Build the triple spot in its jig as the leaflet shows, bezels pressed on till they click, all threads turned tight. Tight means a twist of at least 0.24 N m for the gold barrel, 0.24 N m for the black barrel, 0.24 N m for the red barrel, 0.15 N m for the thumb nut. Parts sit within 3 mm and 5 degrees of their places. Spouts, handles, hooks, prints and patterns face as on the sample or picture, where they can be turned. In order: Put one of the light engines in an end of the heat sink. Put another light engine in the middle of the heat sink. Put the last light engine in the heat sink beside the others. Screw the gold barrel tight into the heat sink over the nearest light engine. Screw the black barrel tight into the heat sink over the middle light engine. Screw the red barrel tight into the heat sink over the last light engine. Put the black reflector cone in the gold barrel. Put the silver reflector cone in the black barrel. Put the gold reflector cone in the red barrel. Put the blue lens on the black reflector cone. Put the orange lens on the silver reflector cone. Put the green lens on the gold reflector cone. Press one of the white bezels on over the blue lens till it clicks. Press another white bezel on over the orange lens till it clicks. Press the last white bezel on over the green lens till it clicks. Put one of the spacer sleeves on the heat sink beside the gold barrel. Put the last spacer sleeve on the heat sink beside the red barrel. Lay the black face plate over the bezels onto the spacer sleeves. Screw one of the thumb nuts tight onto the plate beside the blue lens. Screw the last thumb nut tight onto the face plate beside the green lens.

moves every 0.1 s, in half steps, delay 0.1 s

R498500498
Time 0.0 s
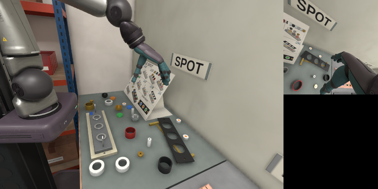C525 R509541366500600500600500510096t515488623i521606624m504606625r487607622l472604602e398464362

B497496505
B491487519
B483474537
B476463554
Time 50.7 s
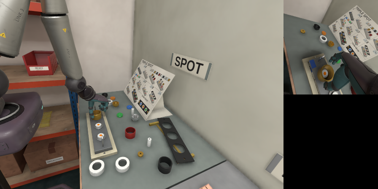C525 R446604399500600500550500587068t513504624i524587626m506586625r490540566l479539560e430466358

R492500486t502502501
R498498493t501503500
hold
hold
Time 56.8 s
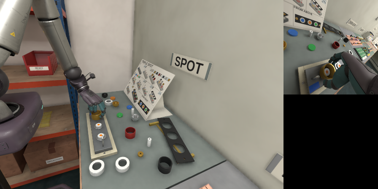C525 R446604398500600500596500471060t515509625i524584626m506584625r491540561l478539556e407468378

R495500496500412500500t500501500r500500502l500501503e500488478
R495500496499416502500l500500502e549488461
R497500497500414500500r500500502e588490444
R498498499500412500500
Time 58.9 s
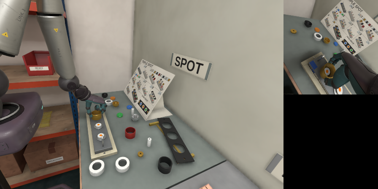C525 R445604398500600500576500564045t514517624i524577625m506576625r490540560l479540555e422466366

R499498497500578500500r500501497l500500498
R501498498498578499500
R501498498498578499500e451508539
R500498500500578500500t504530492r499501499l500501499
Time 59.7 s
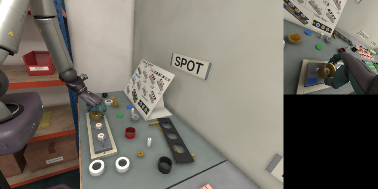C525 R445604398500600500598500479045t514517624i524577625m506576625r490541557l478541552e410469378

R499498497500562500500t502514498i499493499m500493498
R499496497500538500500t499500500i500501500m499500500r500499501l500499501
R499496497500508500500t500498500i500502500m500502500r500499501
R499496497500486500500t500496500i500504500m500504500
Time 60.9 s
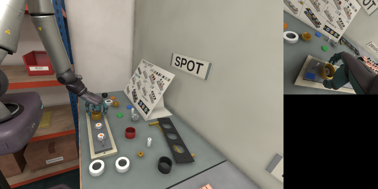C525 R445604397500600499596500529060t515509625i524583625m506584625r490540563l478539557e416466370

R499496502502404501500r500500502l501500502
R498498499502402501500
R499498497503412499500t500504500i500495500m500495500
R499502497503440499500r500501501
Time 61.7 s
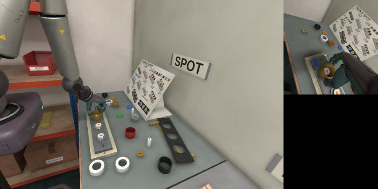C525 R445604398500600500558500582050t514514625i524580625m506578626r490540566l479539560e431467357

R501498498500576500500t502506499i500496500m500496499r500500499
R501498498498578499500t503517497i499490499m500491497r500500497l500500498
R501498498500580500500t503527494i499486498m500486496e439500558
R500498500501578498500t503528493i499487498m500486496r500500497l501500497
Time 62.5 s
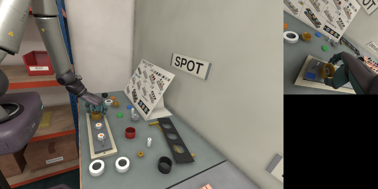C525 R445604398500600500600500506045t514516624i524576626m507576625r490540561l479539556e413467375

R498498499500578500500
R498498499499580502500r500501498l500501498
R498498499499572502500t502520496i499491498m499490497l500500499
R500496500499548502500t500505500i500498500m500497500r500500501l500500501
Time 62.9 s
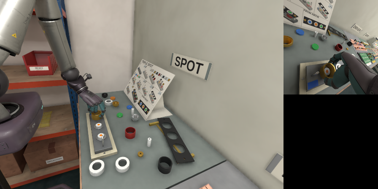C525 R445605398500600500592500461045t514516624i524577625m507576625r491541558l479540553e415470378

R500496500500520500500t500498500i500501500m500501500
R499494497500494500500t500497500i500503500m500503500
R499496497500468500500t501494500i500506500m500506500
R501496498500434500500t501494500i500507500m500507500r500500502l500499502
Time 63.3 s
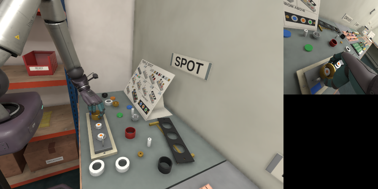C525 R445604398500600500587500451051t514513624i524579625m506579626r491540559l479540554e415470378

R501498498501406498500t501497500i500503500m500504500r500500504l500499504
R499498497501396498500r500500504
R495498496500398500500t500501500r499501503
R495500496499404502500t500501500r499500502l501500502e544490453
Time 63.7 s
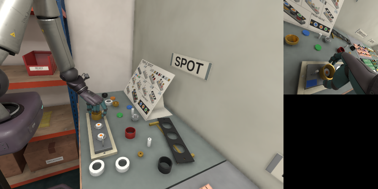C525 R446604398501600500600499500060t515509624i524584626m506584626r491540563l478539558e413467374

R497500497499404502500r500500502e580496432
R498498499502404501500l500500501
R500496500503402499500
R498498499503400499500
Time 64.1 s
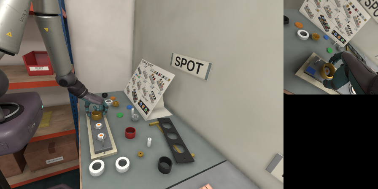C525 R445604398500600499584501554059t515510624i524584626m506584626r490540566l479539560e426466362

R498500499502410501500t500505500i500495500m500494500
R499502497502440501500
Rt500505500i500495500m500494500
Rt500504500i500495500m500499500
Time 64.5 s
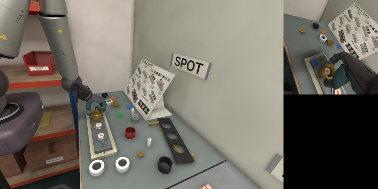C525 R445604398500600500551500586051t515514625i524580626m506579626r490540566l478539560e435467352

Rt500504500i499500500
R501500498t501507499i499497499m500495498
R501500498t502518497i499491499m500489497r500500497l501501498
Rt502527494i499485498m500485496
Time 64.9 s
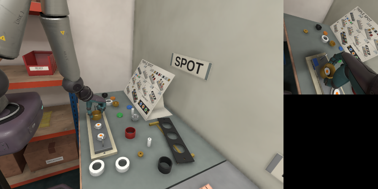C525 R445604398500600500550500587047t515516624i524578625m506578625r490540566l478539560e436467351

R501498498500510500500t502527493r500500497l501500497
R498498499500534500500t503529493i499485497m499484496r500500497l501500497e479496533
R498498499500556500500
R498500499500572500500r500500497l500500498
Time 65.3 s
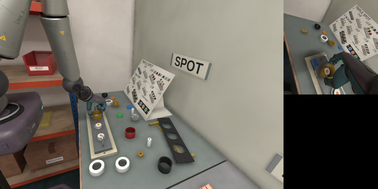C525 R445604398500600500558500581045t515516624i524577625m506576625r490540561l479539556e433467355

R499500497501576498500m500485496l500500498
R499498497501578498500r500501497l500500498
R499498497498578499500
R499498497500580500500r499501498l500501498
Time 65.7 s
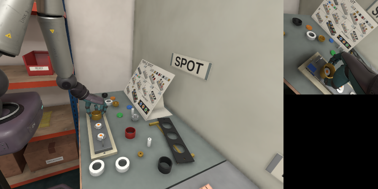C525 R445604398500600501587500549045t515516624i524576625m506576625r491541558l479540553e423466366

R499498497500580500500
R499498497500578500500
R499498497498578499500r500501499l500501499
R498498499498578499500
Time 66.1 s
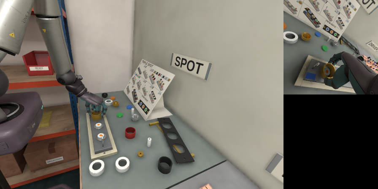C525 R445604398500600501600500504045t515516624i524576625m506576625r490541557l479541552e417468373

R498498499500578500500
R499500497500578500500
R499498497500568500500t502518497i499491499m500491498
R499498497500544500500t500503500i500499500m500498500
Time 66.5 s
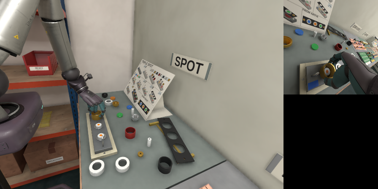C525 R445604398500600500591500460045t514516624i524576625m507576625r490542556l478541551e419470377

R499496497500516500500t500498500i500502500m500502500
R499496497500490500500t500497500i500504500m500504500
R499496497500464500500t500493500i500507500m500507500r500499502l500499501
R501496498500428500500t501495500r500497503l501498503
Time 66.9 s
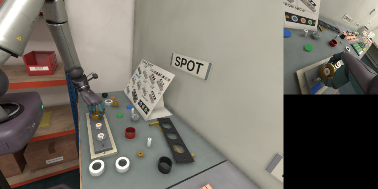C525 R445604398500600500587500451052t514513625i525580625m507579626r490542556l478541551e419470376

R501498498500402500500t501498500i499502500r500499506l501498505
R499498497500390500500i499500500r500500504
R497498497500394500500r500500503e516484457
R497498497500398500500r500500502l500500502e547490443
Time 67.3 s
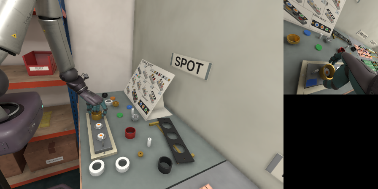C525 R446604398500600500600500504060t515509625i524584625m507584626r490540562l479539556e417467371

R497500497502400501500r500500502
R497500497502402501500r500500502l500500502
R497498497502400501500r500500502
R496498499502400501500t500502500i500498500m500497500r500500502l500500502
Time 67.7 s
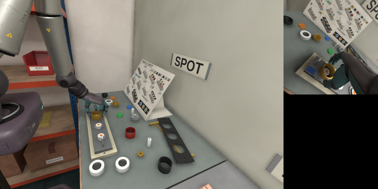C525 R445604398500600500581500559060t515509625i524584625m507584626r490540564l478539558e428466360

R499500497502422501500t500504500i500495500m500494500
R501502496t500504500i500495500
R501502498502502501500t500504500i500495500m500494499
R498502499502540501500t500504500i500499500m500499499
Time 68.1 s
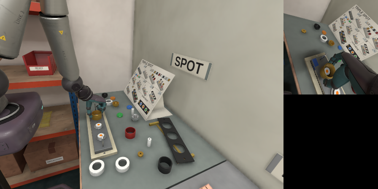C525 R445604398500600500551500586052t515513625i524580626m507579626r490540566l478539560e436467351

R496500499500564500500t500504500
R499500497500574500500t501507499i500496499m499495499l501500499e446496569
R501498498498578499500t501516498i499490499m499489498r500500497l501500497
R501498496501578498500t503526494i499485498m499484496
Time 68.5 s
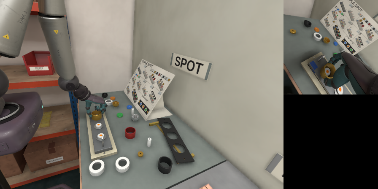C525 R445605398499600500577500564047t515516624i524578625m506578625r490540566l479539559e427467362

R499498497499578497500t502527494r500500497l501500497
R500498496500578500500t503530493i498485497m500484496r500500497l501500497e461506545
R499498497500578500500r500500497
R500498496500578500500r500500497l500500498
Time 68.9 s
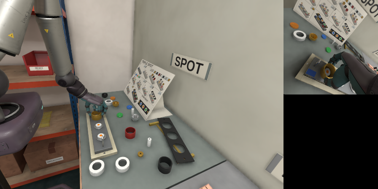C525 R445604398500600501597500523045t515516625i524576625m506576625r490540561l479539555e420467370

R497498497500578500500r500500497l500500498
R497498497499578502500
R497498497499578502500t503530492r499501498l500501498
R499498497499578502500t503527494i498487498m500486496
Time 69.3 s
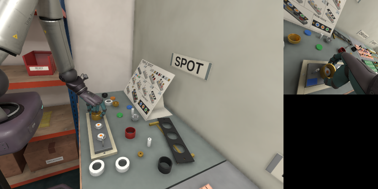C525 R445604398500600501597500477045t515516625i524575625m506576625r491540558l479539553e419469375

R499498497500560500500t501512498i499494499m500493498r500501500l501500500
R499496497t500499500i500501500m500501500r501499501l500499501
R497496497500504500500t500497500i500503500m500502500
R499494497500482500500t500496500i500504500m500504500
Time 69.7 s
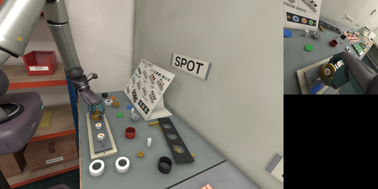C525 R445604398500600500585500448048t514514625i524577626m506578626r491540558l479539553e421471376

R499496497500450500500t500494500i500507500m500507500r500500502l500500502
R501496498500416500500t500496500i500505500m500505500r499500503l500500503
R501498498500394500500t500499500l501499503
R499498497500390500500r500500502l500500502
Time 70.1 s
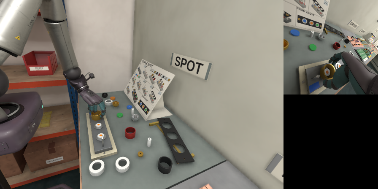C525 R446604398500600500597500478060t514509625i524583626m506584626r490540561l478539555e419468373

R496500494500394500500r500500502l500500502e529488451
R495500496500398500500r500500502
R495500496502398501500m500499500r500500502l501500502e568498430
R496498499502398501500r500500502
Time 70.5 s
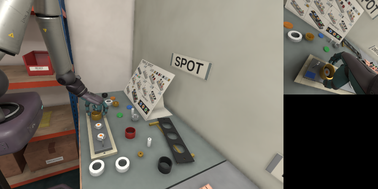C525 R445604398500600499592500539059t514510625i524584626m506584626r490540563l478539557e424466365

R499498497502398501500r500500502
R499500497502410501500t501505500i500495500m500495500r500501502l500501501
R501500496502440501500
R499502497502470501500i500495500m500494500l500500501
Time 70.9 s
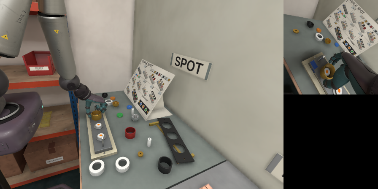C525 R445604398500600499556501583054t515512625i524581626m506581626r490540566l479539559e435467351

Rt500504500i500495500m500494500
Rt500504500i500499500m500499500
Rt500506500i499497500m500497499r500500499
R499500497t501517497i499492498m500491497r500500497l500500498
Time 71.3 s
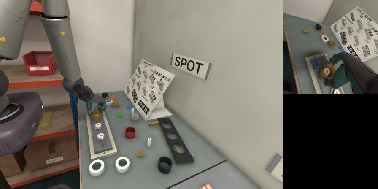C525 R445604398500600500550500587048t515515625i524578626m506577626r490540566l479539560e437468350

Rt502527494i499486498m500486496l501500497
R501500498501508498500t502530492i499485497m500484495r500500497
R500498500501530498500r500500497l501501497
R500498500500554500500t502532491i498483496m500483495
R498498499500572500500r499500497l500500498e448494568
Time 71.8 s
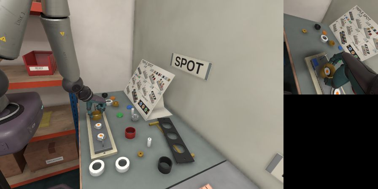C525 R445604398500600500557500582045t514517624i525577625m506577625r491540562l479540556e434467354

R499500497500578500500t504532491i498483497r499500497l500500498
R499500497500578500500
R499498497498578499500t505532491r500501497l500501498
R499498497498578499500
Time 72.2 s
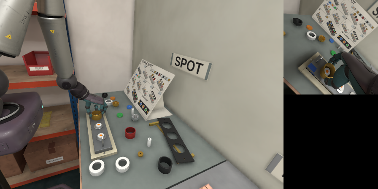C525 R445604398499600501587500549045t514517624i525576625m507576625r490540559l479540553e425467365

R499498497498578499500
R500500496500578500500t507532491r500501499l500501499
R500500496500578500500
R498498495500580500500
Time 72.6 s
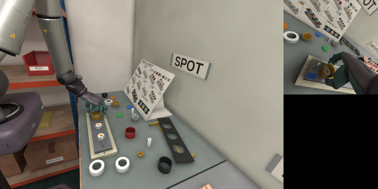C525 R445604398500600500600500506044t511517624i526575625m507577625r490542557l478541552e420468372

R497498497500574500500t510532491i496485497m498482495r500501499
R498498495500560500500t515532492
R500498496500478500500t521532491m498481494l500500499
hold
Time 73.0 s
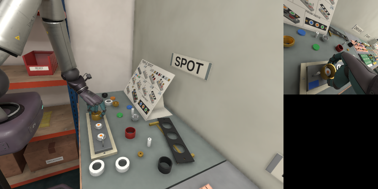C525 R445604398501600501595500469043t504518623i526575625m507576625r490542556l478541551e420470375

Rt522533491i496485497m499483495
hold
hold
R500500500500500500500
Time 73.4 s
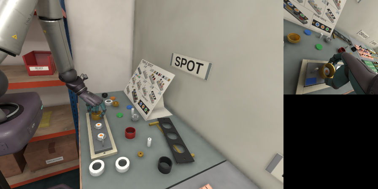C525 R445604397500600500599500489044t513517624i524576626m505575625r490543556l478541551e419468373

hold
hold
Rt514533490i497482495m500485495
Rt509520496i498489498m500491498
Rt501504500i500498500m500498500
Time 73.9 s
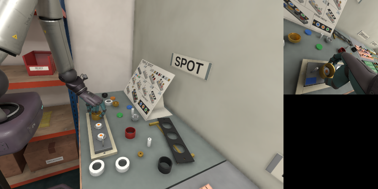C525 R445604397500600500600500490045t513516624i525576625m505575626r490543556l478541551e419468373

Rt500498500i500502500m500502500
Rt501497500i500504500m500504500
Rt502493500i499508500m500507500r500499502l500499501
Rt503492500i499508500m501509500r500497503
Rt502495500i499504500m501505500r500499505l500499504
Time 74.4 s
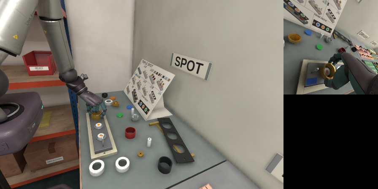C525 R445605398500600500599500489057t513510624i524583626m505581626r490542557l478541551e419468373

Rt501500500i500500499r500499504l501499504
R499496497i500499500l501499506
R498492499500502500500r500501504
R503484499t500501500r500500504l501500504
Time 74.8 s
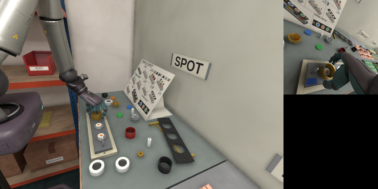C525 R445604398500600500599500489061t515508624i524585625m506585626r490540562l478539557e419468373

R512474492502498501500r500500503
R529468479502492501500r500500502l500500501
R556468455500486500500
R581476439501480498500
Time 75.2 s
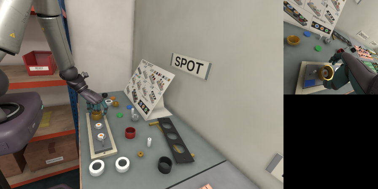C525 R448600396500600501600500491061t515509624i524585626m506585626r490540566l479539560e418464366

R597484426501478498500
R603492422500476500500
R604498418500478500500
R606502419500478500500
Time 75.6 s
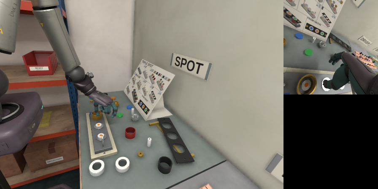C525 R465598384500600501600500504061t515509624i524585626m506585626r490541566l479539560e422462357

R606504419500480500500
R606504419500480500500
R606504419501480498500
R604506418501480498500
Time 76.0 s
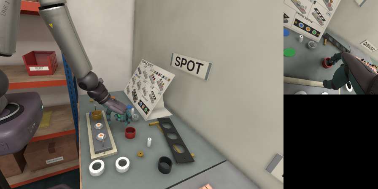C525 R481599373499600501599501515061t515509624i524585626m506585626r490541566l479539560e430464349

R604508418501480498500
R604508418500480500500
R605508416500478500500
R603510415501478498500
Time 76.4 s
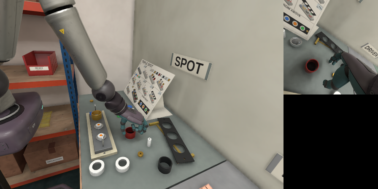C525 R501600357499600500596501528061t515509624i524585626m506585626r490541566l479539560e443470326

R604510413501476498500
R599510416501478498500
R593510420501480498500
R580508432501482498500
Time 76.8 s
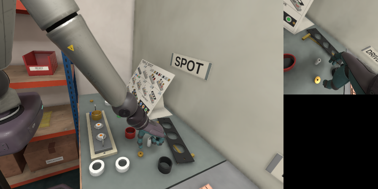C525 R519602343499600500591501541061t515509624i524585626m506585626r490541566l479539560e449481304

R561506446501486498500
R541502464
R520502482500496500500
hold
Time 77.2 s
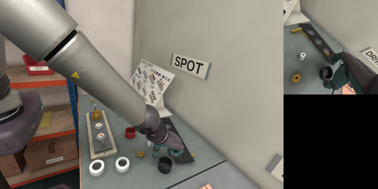C525 R529604334500600501588500548061t515509624i524585626m506585626r490541566l479539560e450489293

hold
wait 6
R497498501
hold
hold
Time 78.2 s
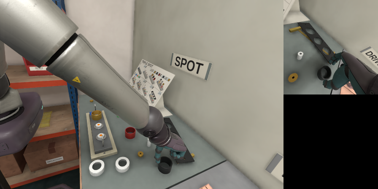C525 R530604334499600500588500548061t515509624i524585626m506585626r490541566l479539560e451489293

R498510499499500497500
R499524497
R498538499
R498540499t500505500i500495500m500495500
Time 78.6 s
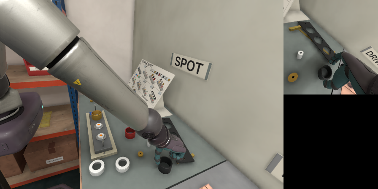C525 R530607334500600500588500548061t515509624i524585626m506585626r490541566l479539560e452491293

R497528501
R498516499t500505500i500495500m500495500
Rt500504500i500495500m501494500
Rt500504500i500495500m501494500
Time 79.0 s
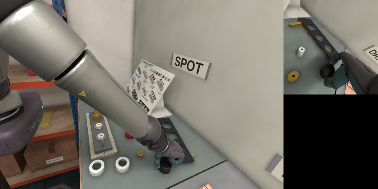C525 R530611334500600500588500548050t515514624i524579626m506578626r490541566l479539560e454494292

R497500501t499500500i500499500m500499500
R497500501t500509499i499497499m500497498r500500499l500500499
Rt501518498i499493499m499493498r500500497l501500497
R497498501500498500500t502523496i499490498m500490497
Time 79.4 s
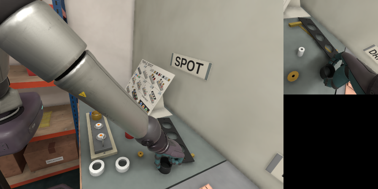C525 R530611334500600500588500548047t515515624i524577625m506577625r490541565l479539558e454494292

R487486506r500500497l501501497
R473472515500494500500t502522495i499488498m500488497r500500497
R447460533500490500500l500500498
R422456547500484500500r500500497l500500498
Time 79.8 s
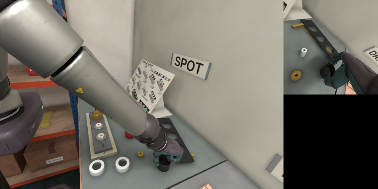C525 R526608336500600500586500551046t515516624i524577625m506577625r491541561l479540555e451490292

R405460558500482500500
R395466561500482500500t502522496r499500497l500501498
R393470566500482500500
R391474565500482500500
